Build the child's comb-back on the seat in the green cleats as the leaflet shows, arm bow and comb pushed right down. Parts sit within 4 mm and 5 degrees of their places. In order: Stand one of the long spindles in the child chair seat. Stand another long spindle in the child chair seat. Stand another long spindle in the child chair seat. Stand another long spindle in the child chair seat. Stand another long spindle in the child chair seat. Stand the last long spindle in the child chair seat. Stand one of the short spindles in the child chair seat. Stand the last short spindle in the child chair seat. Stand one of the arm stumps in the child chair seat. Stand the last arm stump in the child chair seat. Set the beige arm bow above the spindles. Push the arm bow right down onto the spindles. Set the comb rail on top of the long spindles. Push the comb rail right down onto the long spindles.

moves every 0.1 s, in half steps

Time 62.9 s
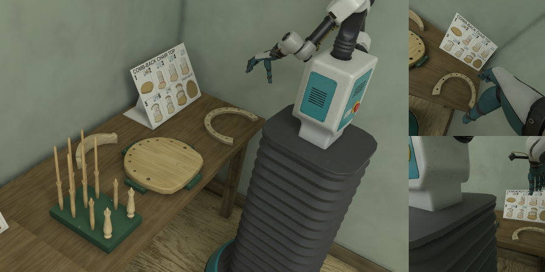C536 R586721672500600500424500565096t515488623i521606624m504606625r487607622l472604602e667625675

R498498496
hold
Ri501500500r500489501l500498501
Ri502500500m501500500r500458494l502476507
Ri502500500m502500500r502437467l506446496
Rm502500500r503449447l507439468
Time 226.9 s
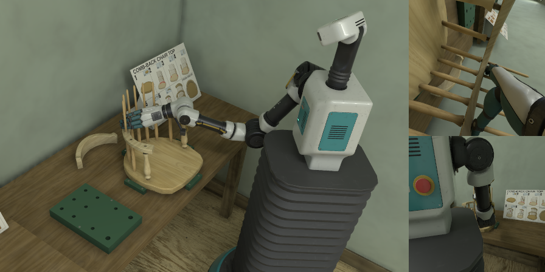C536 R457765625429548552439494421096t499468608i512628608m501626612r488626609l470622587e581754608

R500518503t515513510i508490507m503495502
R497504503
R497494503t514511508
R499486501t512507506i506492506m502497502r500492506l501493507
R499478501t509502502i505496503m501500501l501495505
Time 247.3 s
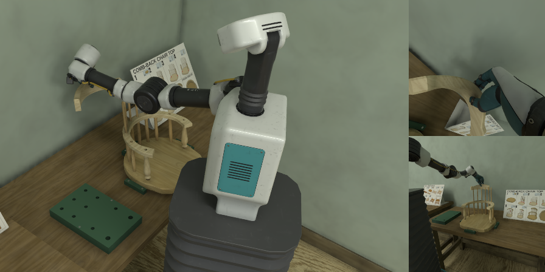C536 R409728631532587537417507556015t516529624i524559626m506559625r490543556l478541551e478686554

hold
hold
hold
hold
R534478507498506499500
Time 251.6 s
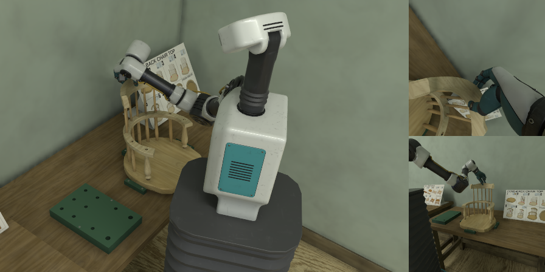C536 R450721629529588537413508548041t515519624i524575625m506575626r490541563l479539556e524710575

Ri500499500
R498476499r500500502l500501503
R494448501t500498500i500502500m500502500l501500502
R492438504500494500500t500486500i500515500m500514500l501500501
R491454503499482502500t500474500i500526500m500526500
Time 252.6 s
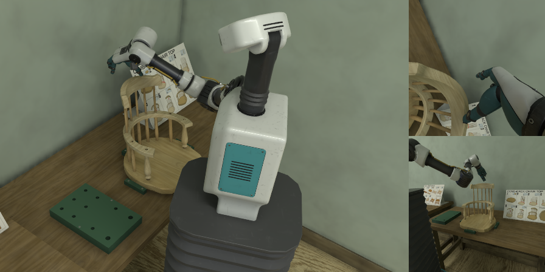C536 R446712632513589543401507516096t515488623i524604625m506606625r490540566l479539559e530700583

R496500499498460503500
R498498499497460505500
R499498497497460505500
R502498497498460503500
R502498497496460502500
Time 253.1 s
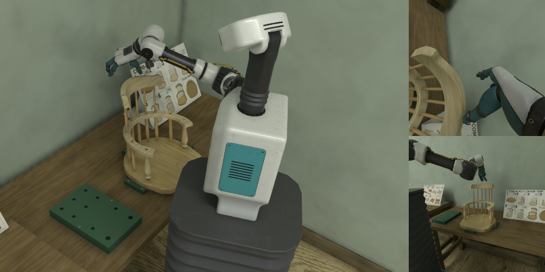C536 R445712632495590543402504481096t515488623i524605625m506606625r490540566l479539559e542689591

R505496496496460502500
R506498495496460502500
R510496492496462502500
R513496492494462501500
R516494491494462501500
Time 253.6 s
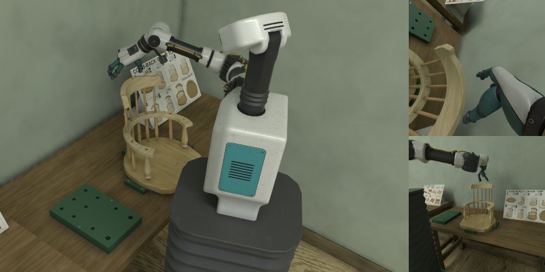C536 R447712631481591535414502449096t515488623i524605624m506606625r490540566l479539559e547678595

R517494490494460501500
R520494489494460501500
R521492490494460501500
R526490491496460499500
R527490489496460499500
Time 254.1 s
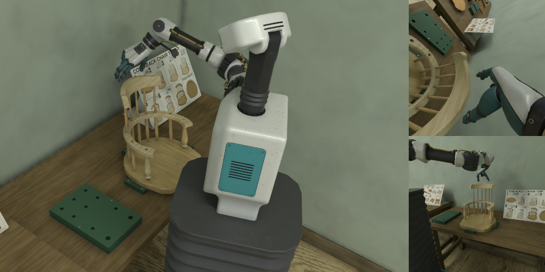C536 R452711629470593523437498423096t515488623i524605624m506606625r490540566l479539559e545676595

R521492490497472501500
R510494492497486501500
hold
hold
hold
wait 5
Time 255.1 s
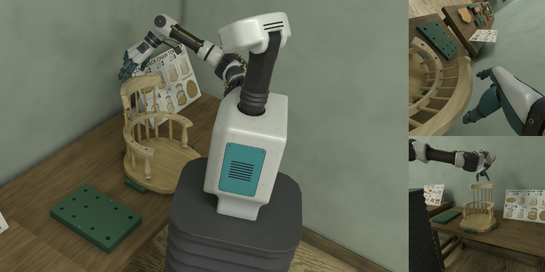C536 R453711628468593518444497417096t515488623i524605624m506606625r490540566l479539559e543676595

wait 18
R502514497
R503530495500502500500
R503532495
R505520496
R507512497500504500500
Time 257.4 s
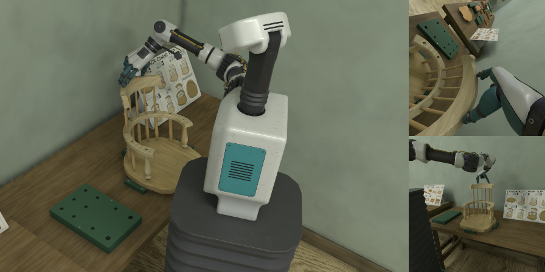C536 R454716628468593518444497418096t515488623i524605624m506606625r490540566l479539559e545677595

R507508500503506499500
R507512500
R506516499500502500500t502500500
R504522498
R502526497t505501501i503498501
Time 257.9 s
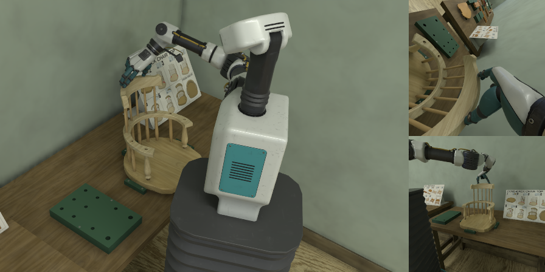C536 R455718628467592520441497419096t510487622i521608624m506606625r490540566l479539559e547675595

Rt507501501
R502524497t510502501i504497501
Rt511502501
R499522497t512503501i505495502
R497516498t513503501
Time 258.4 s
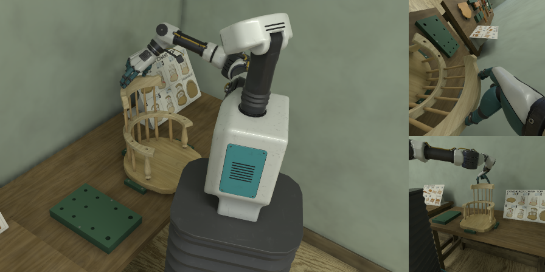C536 R455718628467592521441497419096t510487622i520609623m506607625r490540566l479539559e548674596

R497508498t514503501i506493503
R497502498t514503501i506492503
R497496498t512504501i505492503
R498492496t509505501i503492503
R498486496t506505501
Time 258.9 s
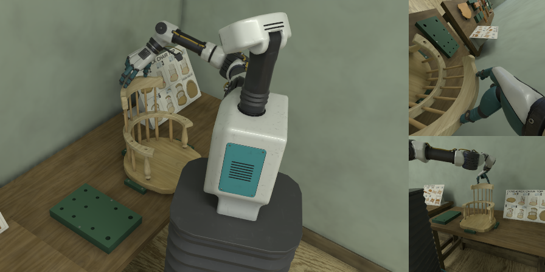C536 R455716629468593520441497419096t522487622i527605625m506607625r490540566l479539559e547675595

R498472496t502504501
R497462498t498502500i499498500
R497468498t492498501i497504499
Rt492497500i497506498
Rt494497500
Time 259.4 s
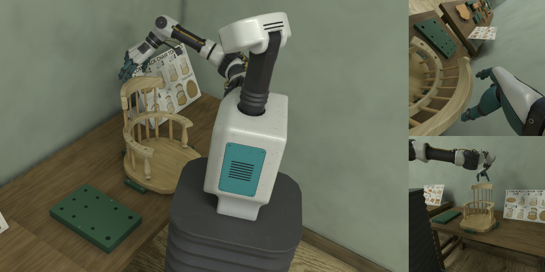C536 R454711629468593520441497419096t518489623i525604625m506607625r490540566l479539559e546674596

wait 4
R501496496
hold
hold
R501474496
R501450496
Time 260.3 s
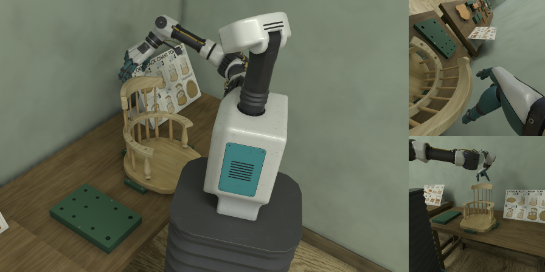C536 R454710629468593520441497419096t516488623i524606624m506607625r490540566l479539559e545674596

R502434497
R502438497
R502458497
hold
hold
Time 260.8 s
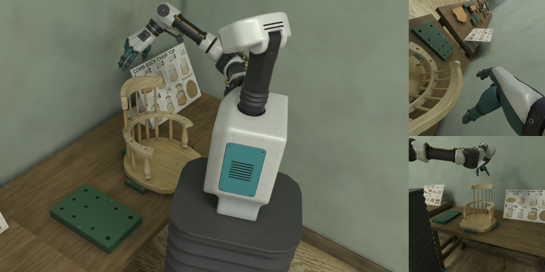C536 R454698629468593520441497419096t516488623i524606624m506607625r490540566l479539559e544672596

hold
hold
hold
hold
hold
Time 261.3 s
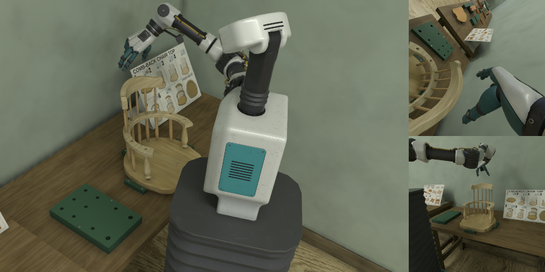C536 R454699629468593520441497419096t516488623i524606624m506607625r490540566l479539559e544672596

hold
hold
hold
hold
hold
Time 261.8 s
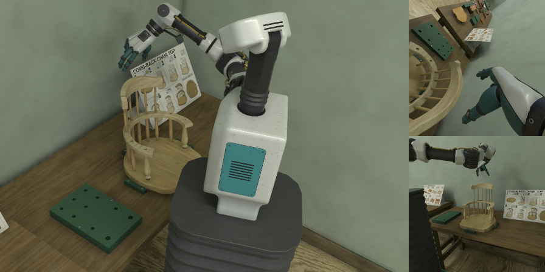C536 R454699629468593520441497419096t516488623i524606624m506607625r490540566l479539559e544672596

done
